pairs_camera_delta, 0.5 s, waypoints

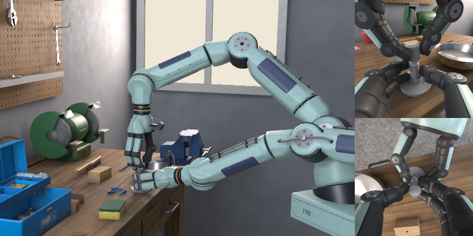R -124 159 1937, -2 99 17, -53 13 -84, 17, tips 0 -21 176, 15 18 178, -15 19 178. L -120 214 1938, -72 14 68, 67 -12 73, 15, tips 0 21 176, 15 -16 178, -15 -19 177. Camera 573, 2 -99 -17

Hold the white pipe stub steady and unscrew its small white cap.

R: position x=-2 y=+0 z=+0 rotation rx=+0.7 ry=-50.0 rz=-8.4 grip=-15 thumb thumb_x=+0 thumb_y=+8 thumb_z=-3 index index_x=+0 index_y=-4 index_z=-2 middle middle_x=+0 middle_y=-6 middle_z=-2 | L: position x=+1 y=+0 z=+0 rotation rx=+0.1 ry=+0.1 rz=+0.2 grip=-15 thumb thumb_x=+0 thumb_y=-26 thumb_z=-12 index index_x=+0 index_y=+21 index_z=-10 middle middle_x=+0 middle_y=+24 middle_z=-11
